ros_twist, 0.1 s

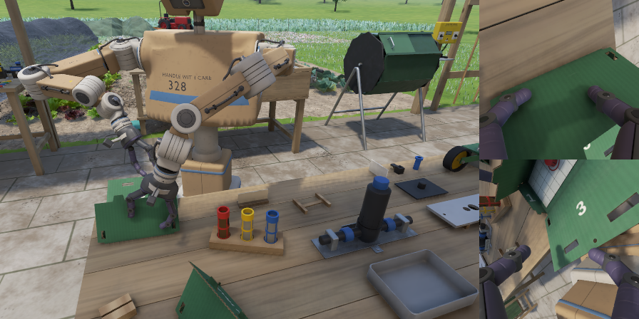R 299 -107 99, 26 58 -77, -32 -70 -64, 72, tips 0 -44 145, 0 45 145. L 484 -29 53, 7 -40 -92, 14 -91 40, 70, tips 0 44 145, 0 -43 146. Base. Camera 1040 313 553, -87 -15 -46, -17 99 1

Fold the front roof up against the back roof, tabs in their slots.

right_twist: {linear: {x: 0.000, y: -0.004, z: 0.009}, angular: {x: 0.00, y: 0.00, z: 0.00}}
right_gripper: {position: 0.053}
right_thumb: {thumb_x: 0.000, thumb_y: 0.000, thumb_z: 0.000}
right_index: {index_x: 0.000, index_y: 0.000, index_z: 0.000}
left_twist: {linear: {x: 0.000, y: 0.000, z: 0.000}, angular: {x: 0.00, y: 0.00, z: 0.00}}
left_gripper: {position: 0.069}
left_thumb: {thumb_x: 0.000, thumb_y: 0.000, thumb_z: 0.000}
left_index: {index_x: 0.000, index_y: 0.000, index_z: 0.000}
cmd_vel: {linear: {x: 0.000, y: 0.000}, angular: {z: 0.00}}
